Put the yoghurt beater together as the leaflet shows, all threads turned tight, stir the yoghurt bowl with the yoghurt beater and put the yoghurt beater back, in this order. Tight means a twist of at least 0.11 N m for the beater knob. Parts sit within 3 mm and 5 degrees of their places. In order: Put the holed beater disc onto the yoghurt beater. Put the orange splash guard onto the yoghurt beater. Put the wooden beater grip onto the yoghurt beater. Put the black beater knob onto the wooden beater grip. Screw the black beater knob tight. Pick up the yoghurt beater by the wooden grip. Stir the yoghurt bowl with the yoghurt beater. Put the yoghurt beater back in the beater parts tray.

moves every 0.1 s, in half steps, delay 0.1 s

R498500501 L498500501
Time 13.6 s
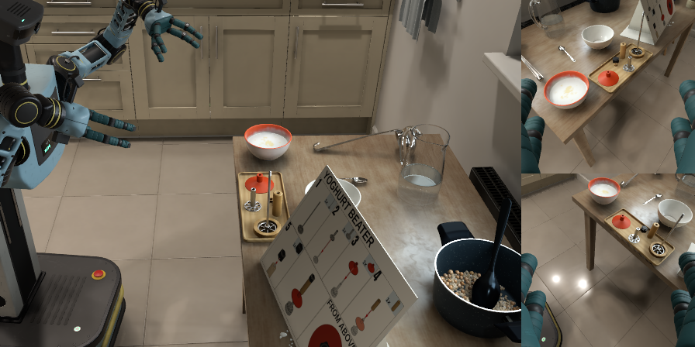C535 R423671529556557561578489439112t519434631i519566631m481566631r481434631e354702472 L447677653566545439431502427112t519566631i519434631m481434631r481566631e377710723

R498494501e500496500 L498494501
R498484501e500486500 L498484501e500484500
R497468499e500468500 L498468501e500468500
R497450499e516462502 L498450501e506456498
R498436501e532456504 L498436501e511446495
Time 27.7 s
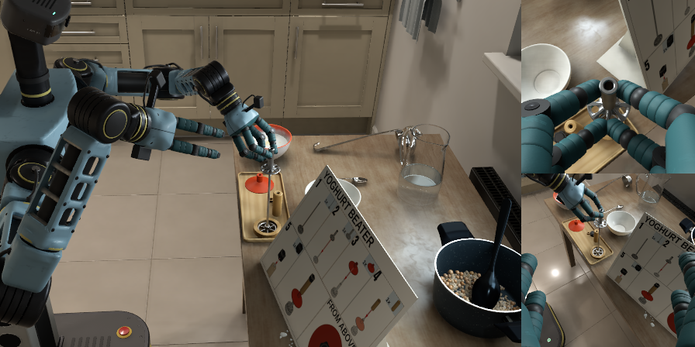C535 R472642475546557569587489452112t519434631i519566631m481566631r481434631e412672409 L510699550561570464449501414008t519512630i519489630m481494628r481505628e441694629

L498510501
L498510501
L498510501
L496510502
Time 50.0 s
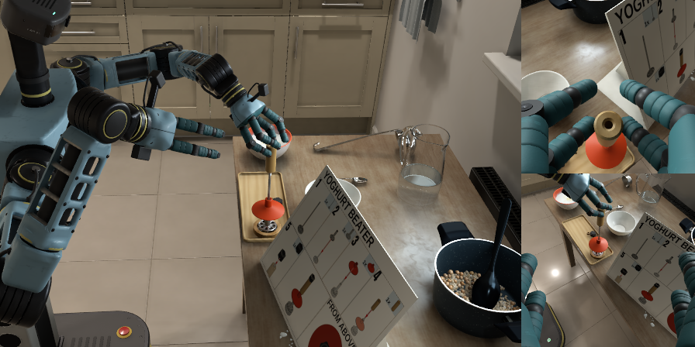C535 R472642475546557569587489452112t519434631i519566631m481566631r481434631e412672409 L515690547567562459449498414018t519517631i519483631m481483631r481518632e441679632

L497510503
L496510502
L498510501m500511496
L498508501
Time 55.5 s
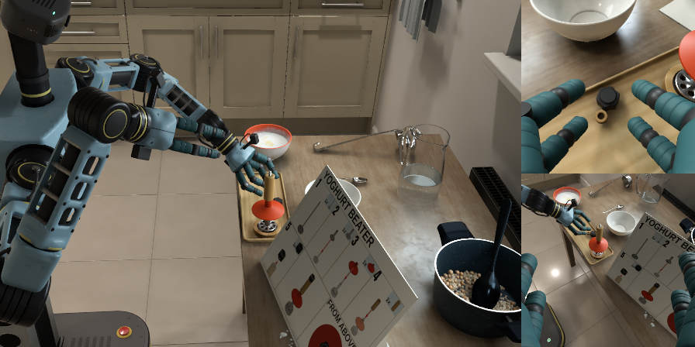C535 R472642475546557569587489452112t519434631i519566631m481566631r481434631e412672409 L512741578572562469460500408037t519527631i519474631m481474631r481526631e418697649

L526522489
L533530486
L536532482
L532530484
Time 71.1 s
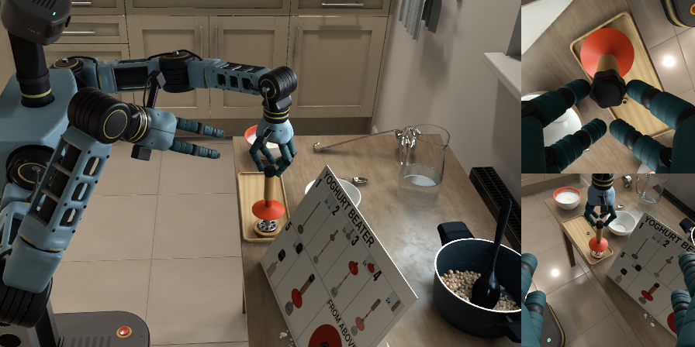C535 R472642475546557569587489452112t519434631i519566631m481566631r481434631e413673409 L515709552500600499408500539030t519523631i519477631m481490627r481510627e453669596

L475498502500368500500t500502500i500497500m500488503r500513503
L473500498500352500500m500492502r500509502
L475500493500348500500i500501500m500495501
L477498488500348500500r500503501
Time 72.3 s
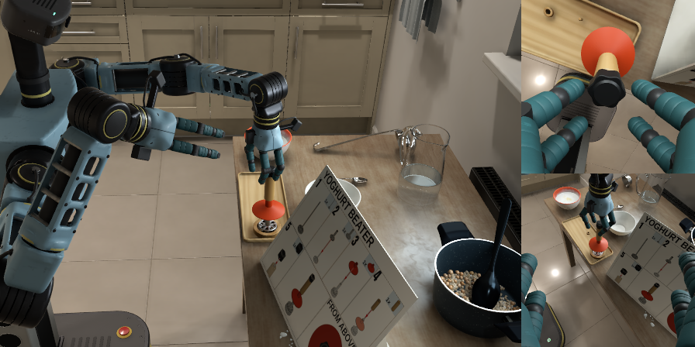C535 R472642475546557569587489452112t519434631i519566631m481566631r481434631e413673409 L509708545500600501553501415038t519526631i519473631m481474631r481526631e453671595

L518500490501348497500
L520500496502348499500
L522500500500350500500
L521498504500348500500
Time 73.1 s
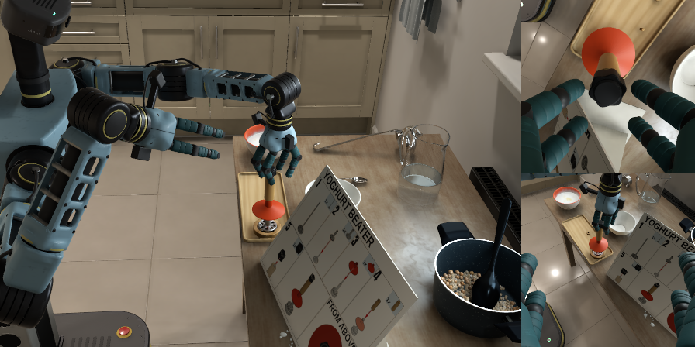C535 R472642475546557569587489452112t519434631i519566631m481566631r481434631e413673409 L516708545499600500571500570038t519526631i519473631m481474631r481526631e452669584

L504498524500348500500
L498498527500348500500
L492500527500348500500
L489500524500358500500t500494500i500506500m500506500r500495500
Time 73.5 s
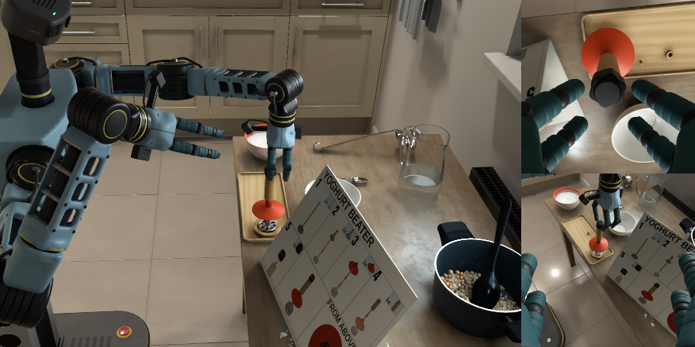C535 R472642475546557569587489452112t519434631i519566631m481566631r481434631e413673409 L518708549499600500490500599038t519526631i519473631m481474631r481526631e453669585

L490500517500398500500t500490500i500510500
L493498509500446500500t500495500i500505500m500506500r500495500
Lt500495500i500505500m500506500r500495500
Lt500501500i500500499r500495500
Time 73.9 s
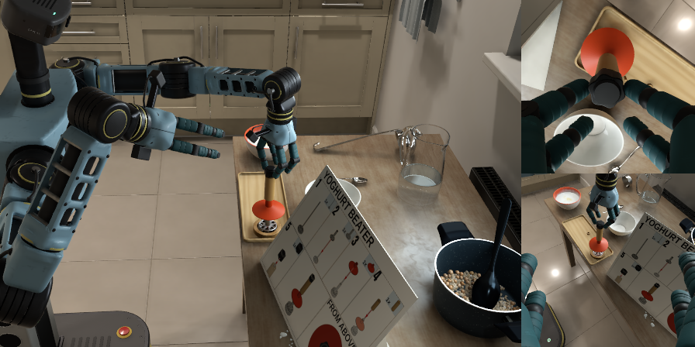C535 R472642475546557569587489452112t519434631i519566631m481566631r481434631e413673409 L517708551500600500439500579026t519520631i519478632m481480631r481521631e453671590

Lt500492497i500513496m500511496r500490496
Lt500486494i500523491m500519491r500481492
L496500502t500484494i500525490m500520490r500481491
L496500502t500486495i500523491m500511495r500489495
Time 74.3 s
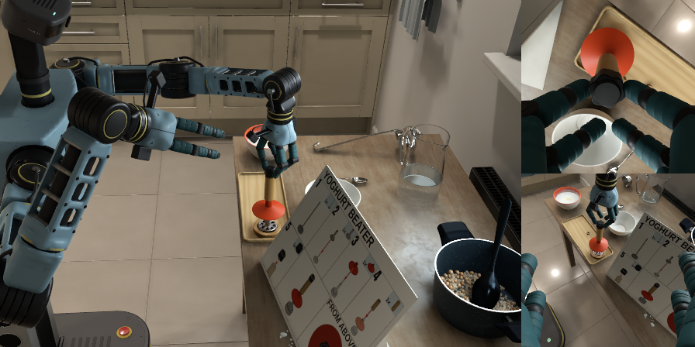C535 R472642475546557569587489452112t519434631i519566631m481566631r481434631e413673409 L517708551500600500439500579023t519518630i519479631m481494627r481508627e453671590

L496502502t500487496i500521492m500505498r500495498
L496504502500508500500t500488496i500519493m500503499r500497499
L500504496500548500500t500489496i500518493m500502499r500498499
L503502488500596500500t500490497i500517494r500498499
L505502481500634500500m500501499r500499499
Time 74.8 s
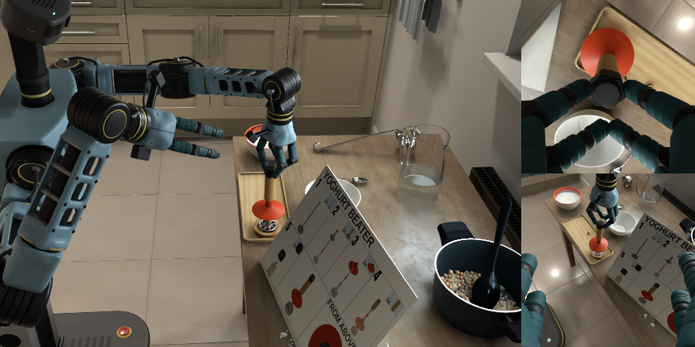C535 R472642475546557569587489452112t519434631i519566631m481566631r481434631e413673409 L517709551500600500444500583023t519518630i519480631m481494626r481507627e453671590

L501502478500648500500i500516494
L497502477499652498500t500491497m500501500r500499500
L491502480499654498500t500490497
L486502482499654498500i500517494m500502499r500498499
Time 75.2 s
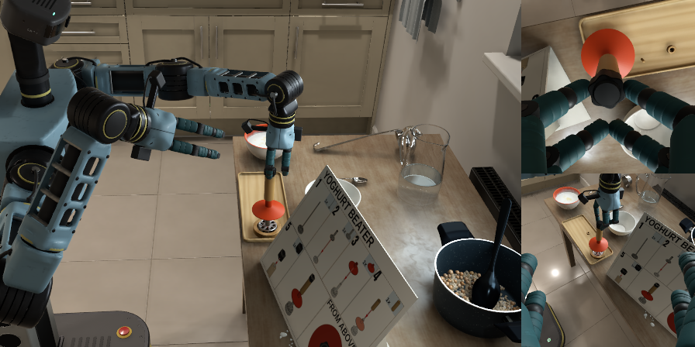C535 R472642475546557569587489451112t519434631i519566631m481566631r481434631e413673409 L517709547499600500521500598023t519519630i519479631m481494626r481508627e452669584

L482502484500654500500
L477502488500652500500
L475502491500652500500e505516517
L473502498499654498500e505520533
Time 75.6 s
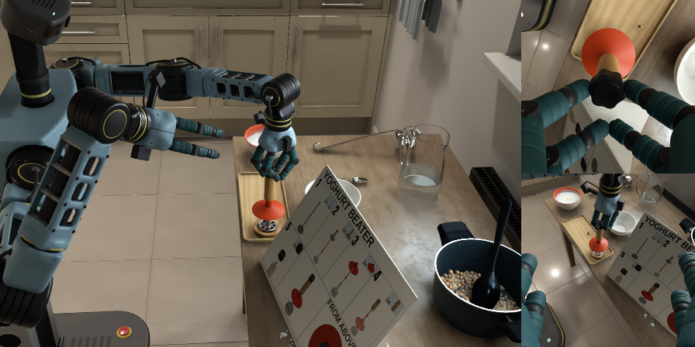C535 R472642475546557569587489452112t519434631i519566631m481566631r481434631e413673409 L515709544499600500590501545023t519519631i519480631m481494626r481508627e452669585

L473502503500654500500
L473502509500654500500
L475502513500652500500
L479502518498652501500
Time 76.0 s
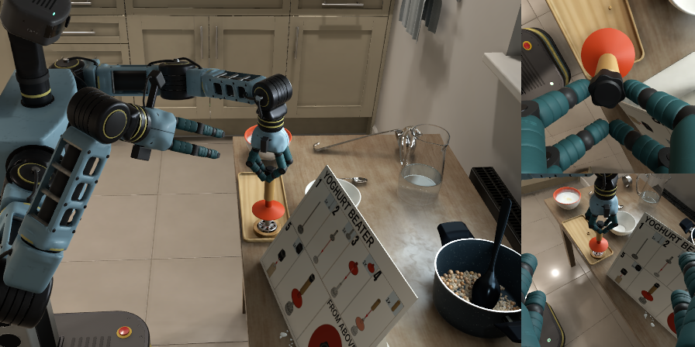C535 R472642475546557569587489452112t519434631i519566631m481566631r481434631e413673409 L511709544500600501591500458023t519519631i519480631m481494626r481508627e453672590

L483502522499654503500
L489502524501654502500
L492502527501654502500
L498502527500652500500
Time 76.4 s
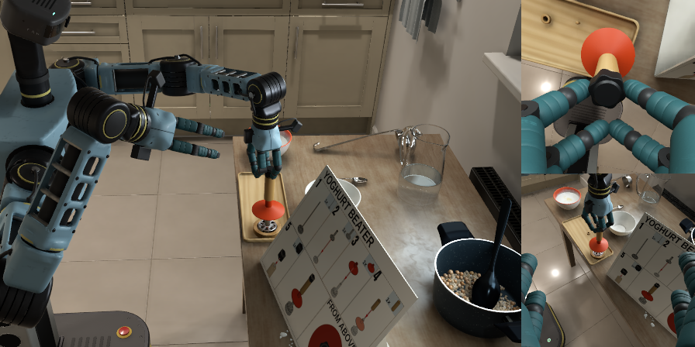C535 R472642475546557569587489452112t519434631i519566631m481566631r481434631e413673409 L508709547501600500524500403023t519519631i519480631m481494626r481508627e453672597

L503502527500652500500
L508502525501652502500
L513502521501654502500
L518502516501654502500
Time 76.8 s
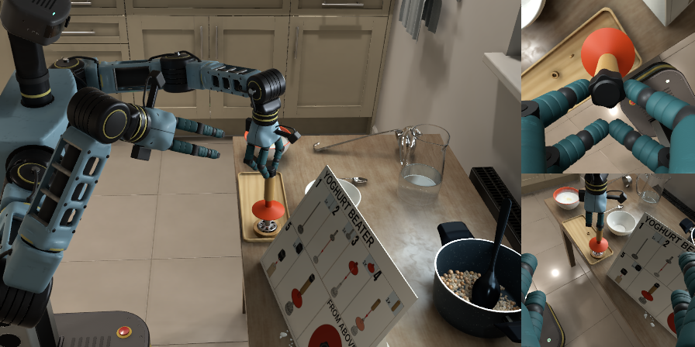C535 R472642475546557569587489452112t519434631i519566631m481566631r481434631e413673409 L509709551501600500440501420023t519519631i519480631m481494626r481508627e453672601

L521502513500654500500
L520502507500654500500
L520502502500644500500
L513502501500604500500
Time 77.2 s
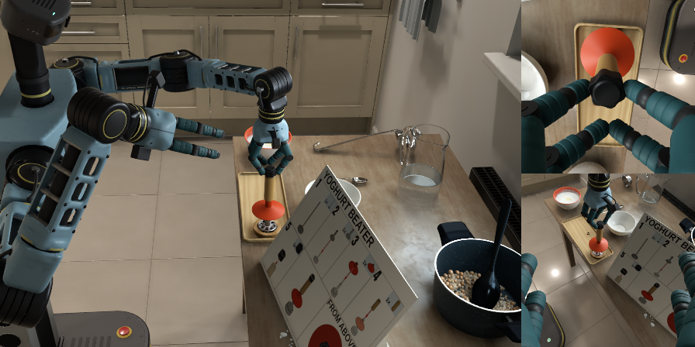C535 R472642475546557569587489451112t519434631i519566631m481566631r481434631e413673409 L513709553500600499400500497023t519519631i519480631m481494626r481508627e453670599

hold
hold
hold
hold
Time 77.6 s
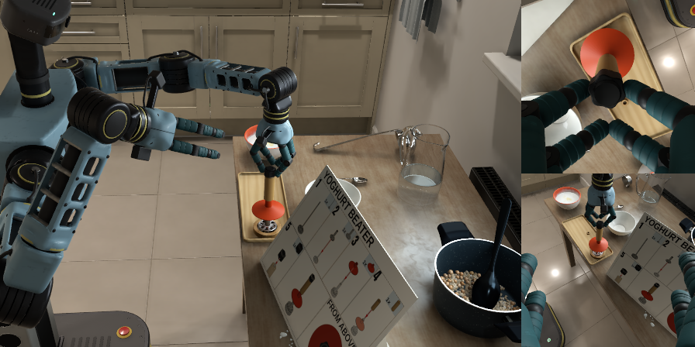C535 R472642475546557569587489452112t519434631i519566631m481566631r481434631e413673409 L515709552500600499409500541023t519519631i519480631m481494626r481508627e453669596

hold
Lt500495499i500509498m500501500r500499500
L499500503t500501500i500501500m500501500r500501500
L499498503t500502500i500498500m500498500r500502500
L497498503502492499500t500504500i500496500m500496500r500504500
L489498505502452499500t500507500i500493500m500487502r500511502
L480498504500404500500m500485503r500513503
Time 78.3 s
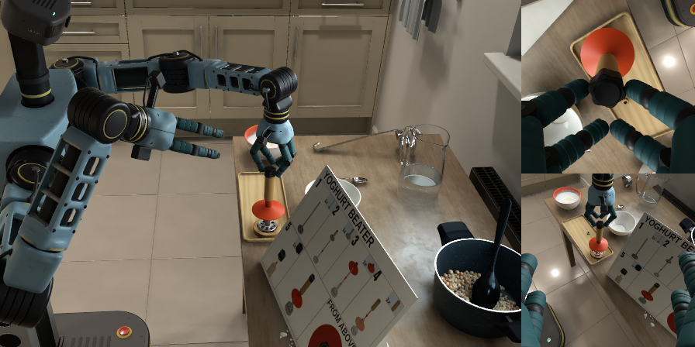C535 R472642475546557569587489452112t519434631i519566631m481566631r481434631e413673409 L515709552500600499409500540028t519521631i519477631m481492627r481510627e453669596

L475498502500368500500t500503500i500498500m500486503r500512503
L473498498500354500500r500508502e499516518
L475500493500348500500m500494502r500505502
L477500488500348500500r500503501
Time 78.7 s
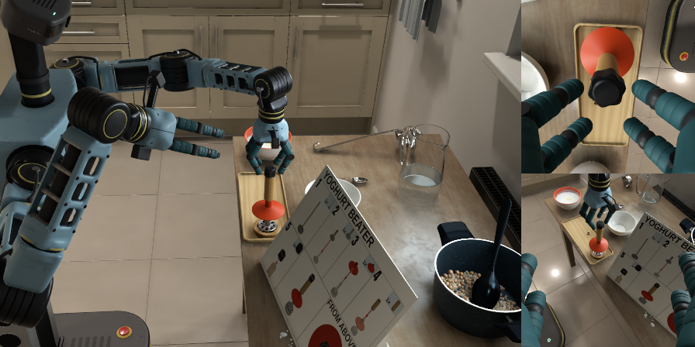C535 R472642475546557569587489452112t519434631i519566631m481566631r481434631e413673409 L512709553500600500403500477038t519527631i519473631m481477630r481523630e453670600

L482500484500348500500r500502501
L485500480500348500500
L491500478500348500500m500499500r500501500
L495498478500348500500
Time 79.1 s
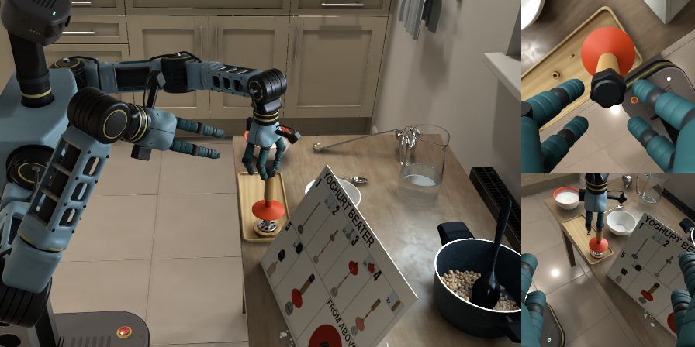C535 R472642475546557569587489452112t519434631i519566631m481566631r481434631e413672409 L509709550500600500457500410038t519527631i519473631m481474631r481526631e453672600

L501498478499348498500
L507498480499348498500
L512498482499348498500
L515498485500350500500
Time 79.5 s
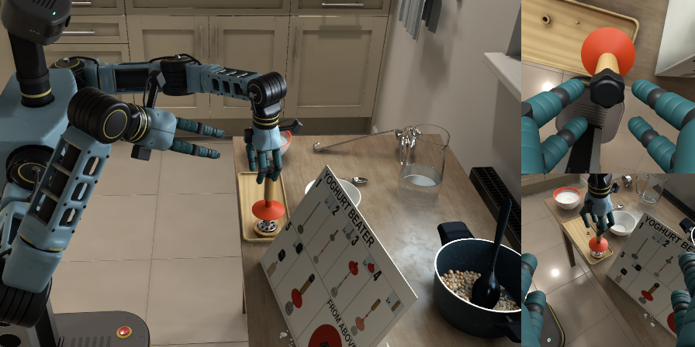C535 R472642475546557569587489452112t519434631i519566631m481566631r481434631e413672409 L509709546500600500544500410038t519527631i519473631m481473631r481526631e453672595

L518500490500350500500
L519500494500348500500
L520498500500348500500
L520498507502348499500
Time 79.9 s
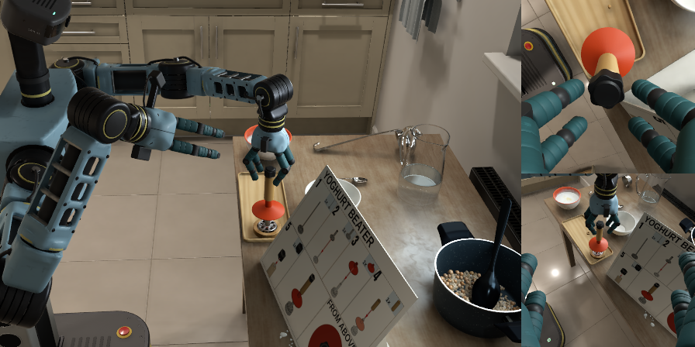C535 R472642475546557568587489451112t519434631i519566631m481566631r481434631e413672409 L512709543499600500597501477038t519527631i519473631m481473631r481526631e453671589

L520498511502350499500
L517500514501350497500
L512500519499348498500
L508498525499348498500
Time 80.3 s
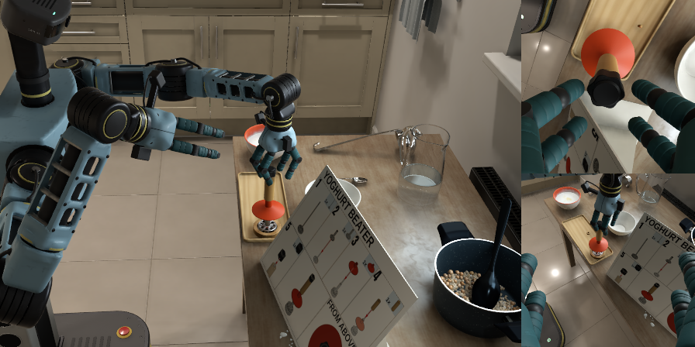C535 R472642475546557569587489452112t519434631i519566631m481566631r481434631e413672409 L516709544499600500579501562038t519527631i519473631m481473631r481526631e452669584

L503498527500348500500
L498498527500348500500e503512518
L493500525500348500500e506518524
L490500524500356500500t500495500i500506500m500506500r500495500
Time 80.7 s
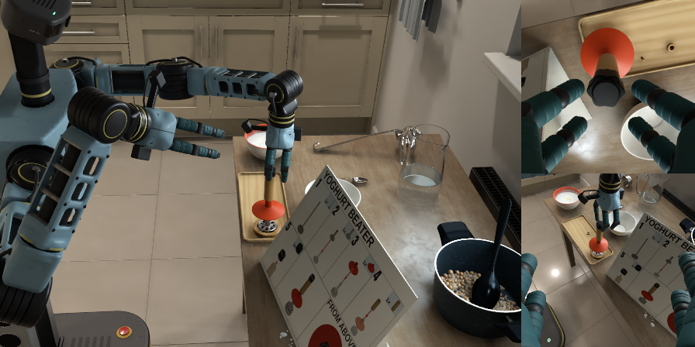C535 R472642475546557569587489452112t519434631i519566631m481566631r481434631e413672409 L518709548499600500501500600038t519527631i519473631m481473631r481526631e453669586

L490500517500398500500t500490500i500510500m500510500
Lt500496500i500505500m500505500r500495500
Lt500495500i500506500m500505500r500495500
Lt500501500i500501499m500503500r500495500
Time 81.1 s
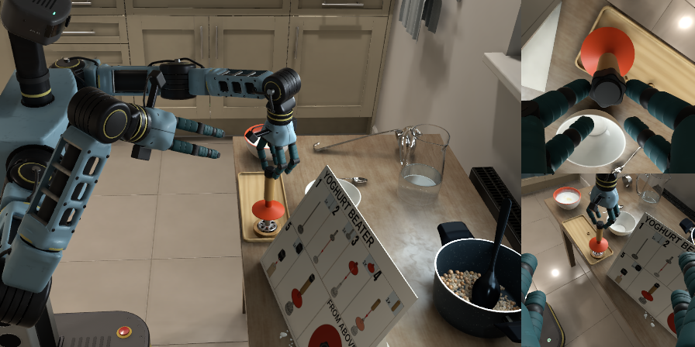C535 R472642475546557569587489452112t519434631i519566631m481566631r481434631e412672409 L517709551500600500440500580026t519520631i519478632m481480631r481522631e453672590

Lt500497499i500507498m500505499r500495499
L496498502500500500500t500489496i500518493m500516494r500485494
Lt500482493i500528488m500524488r500477489
Li500526488m500520490
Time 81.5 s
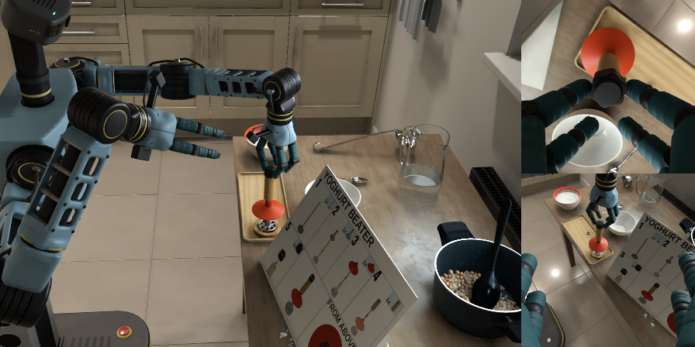C535 R472642475546557569587489452112t519434631i519566631m481566631r481434631e412672409 L517709551500600500439500579024t519520631i519480631m481487630r481514630e453672590

L496498502i500525489m500510495r500490495
L497500503t500485495i500523491m500507497r500493497
L497502503t500486496i500521492m500506498r500494498
L496502502500508500500t500487496i500520492m500505498r500495498
L500502496500550500500t500488496i500519493r500496498
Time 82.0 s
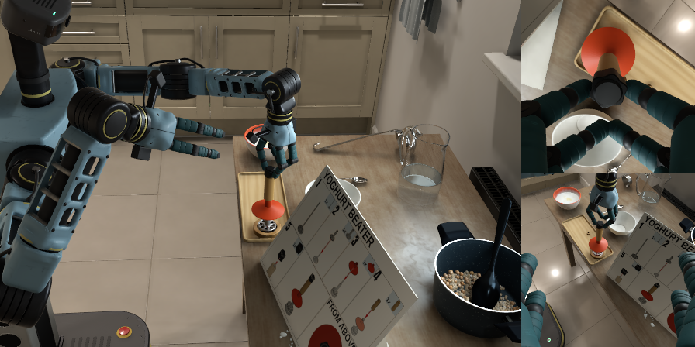C535 R472642475546557569587489452112t519434631i519566631m481566631r481434631e412672409 L517709551500600500439500579023t519519631i519480631m481495627r481507627e453672590

L503502488500596500500i500518494m500503499r500497499
L505502481500632500500t500489497i500517494m500502499r500498499
L501502478500648500500t500490497
L497502477500652500500i500516494m500501499r500499499
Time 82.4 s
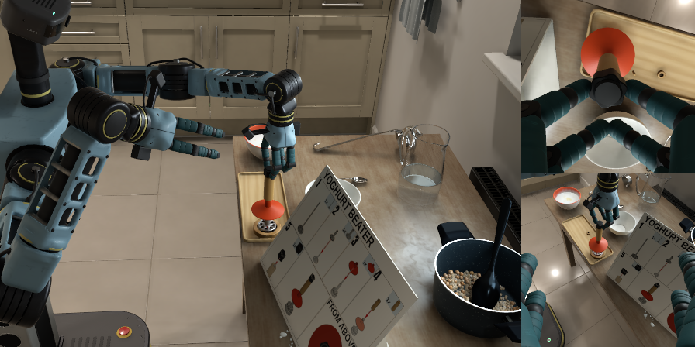C535 R472642475546557569587489451112t519434631i519566631m481566631r481434631e412672409 L517709549499600500477500597023t519519631i519480631m481494627r481507627e453671587

L491502480499654498500i500515495r500499500
L487502479499654498500t500491497
L482502484499654498500
L479502487500654500500
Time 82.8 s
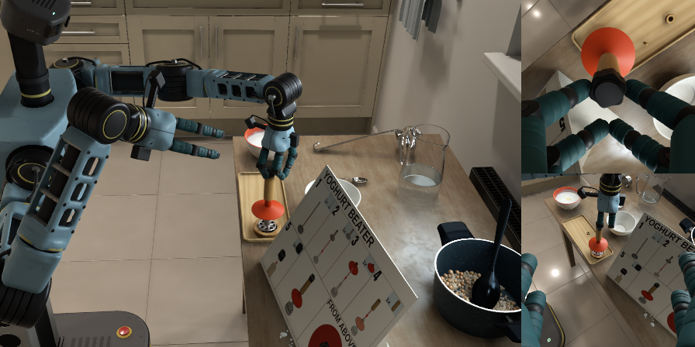C535 R472642475546557569587489452112t519434631i519566631m481566631r481434631e413672409 L517709545499600500562500579023t519519631i519480631m481494627r481508627e452670584

L475502491500654500500
L475502498500652500500
L473502503500652500500
L475502508498652501500
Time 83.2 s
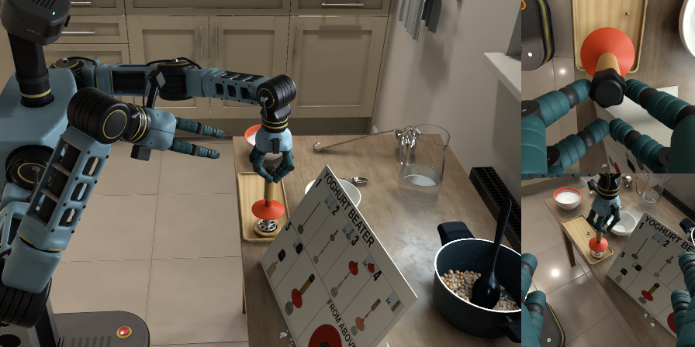C535 R472642475546557569587489452112t519434631i519566631m481566631r481434631e413672409 L513709543500600501600500501023t519519631i519480631m481494627r481508627e453670588

L475502513498654501500
L479502518499654503500e499512533
L483504520500654500500
L489504524500654500500
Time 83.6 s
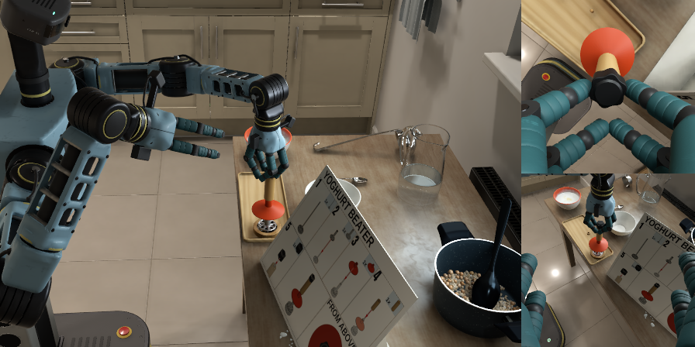C535 R472642475546557569587489452112t519434631i519566631m481566631r481434631e413672409 L509709545500600500564500423023t519519631i519480631m481494627r481508627e453671594

L493502525500652500500
L498502527501652502500
L502502525501652502500
L508502523501654502500
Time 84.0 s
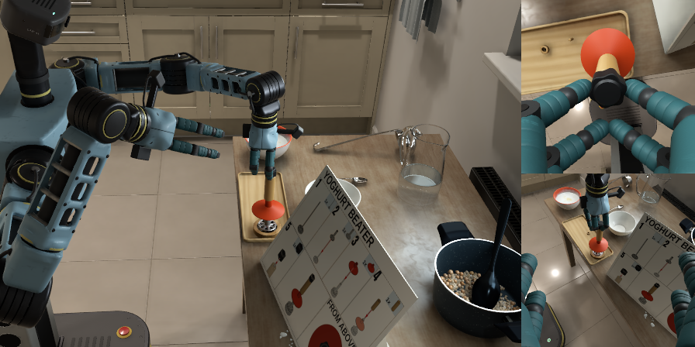C535 R472642475546557569587489452112t519434631i519566631m481566631r481434631e413673409 L508709549501600500480501402023t519519631i519480631m481494627r481508627e453672599

L513504521498654501500
L518504516500654500500
L521502513500654500500
L522502506500654500500
